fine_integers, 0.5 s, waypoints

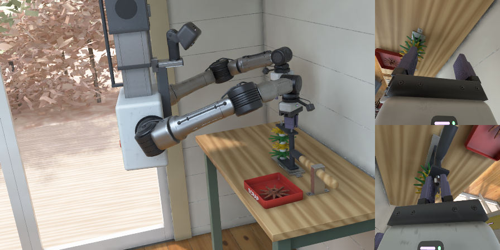R 602 -89 205, 0 0 -100, -74 -67 0, 16. L 632 144 268, 0 -1 -100, 93 38 0, 80. Base. Camera 112 -1828 868, 4 94 -33, 99 -7 -10
60154,-8944,20457,28659,-12772,28,1571,63191,14384,26817,17470,26034,-51,8031,0,0,0

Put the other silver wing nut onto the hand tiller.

60154,-8944,19457,28656,-12771,31,12,63131,14398,26881,17470,26036,-52,8031,-57,-7,1
